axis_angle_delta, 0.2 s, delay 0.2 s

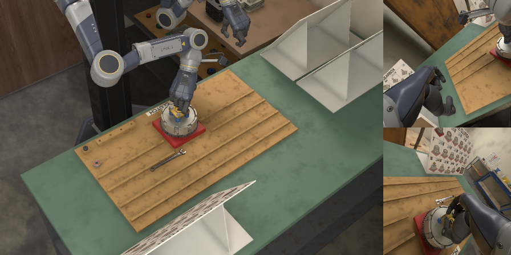R 463 -15 113, 2 -3 -100, 59 -81 4, 6, tips 14 31 106, 18 59 108, 7 44 67, -10 42 59, -22 40 54. L 364 260 202, 0 0 -100, -100 0 0, 24, tips 16 -20 106, 16 -74 108, 6 -44 74, -10 -40 66, -22 -39 59. Base. Camera 1306 -699 1303, -49 42 -76, 61 79 3

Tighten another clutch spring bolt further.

right position: 0.0 0.1 0.5; rotation: 0.00 0.00 1.00 27.7; gripper: 0.6; thumb: 0.3 0.1 0.0; index: 0.0 0.2 -0.1; middle: -0.1 0.0 0.6; ring: 0.0 -0.1 0.5; little: 0.0 0.0 0.4
left position: -0.1 0.0 0.0; rotation: 0.86 -0.48 0.16 0.1; gripper: 2.4; thumb: 0.0 0.0 0.0; index: 0.0 0.0 0.0; middle: 0.0 0.0 0.0; ring: 0.0 0.0 0.0; little: 0.0 0.0 0.0
base: 0.0 0.0 0.0
